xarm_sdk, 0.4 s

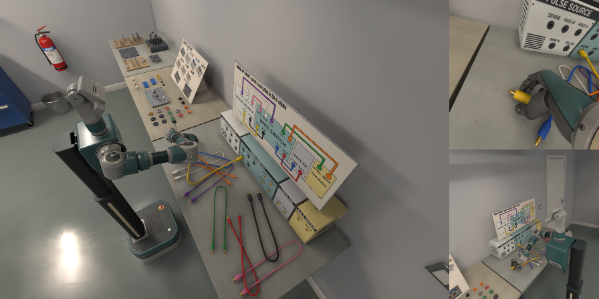R 508 154 866, 17 33 -93, 92 -39 3, 32, tips 15 23 125, 24 71 125, 6 69 124, -10 40 66, -22 39 60. Base. Camera 222 -870 1979, 31 57 -76, 88 -48 1
arm.set_servo_cartesian([508.4, 154.3, 866.4, 177.9, -21.8, 68.0])
arm.set_gripper_position(285)
arm.move_thumb(14.8, 22.5, 124.5)
arm.move_index(23.6, 70.9, 125.3)
arm.move_middle(6.1, 68.5, 124.1)
arm.move_ring(-9.9, 40.3, 66.0)
arm.move_little(-21.6, 38.7, 59.8)
base.move(0.0, 0.0, 0.0)

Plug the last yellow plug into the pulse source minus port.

arm.set_servo_cartesian([508.5, 154.5, 864.6, 178.2, -21.8, 67.9])
arm.set_gripper_position(169)
arm.move_thumb(14.9, 30.6, 124.5)
arm.move_index(23.6, 63.0, 125.5)
arm.move_middle(6.2, 63.5, 125.8)
arm.move_ring(-9.9, 40.2, 66.3)
arm.move_little(-21.4, 39.1, 59.6)
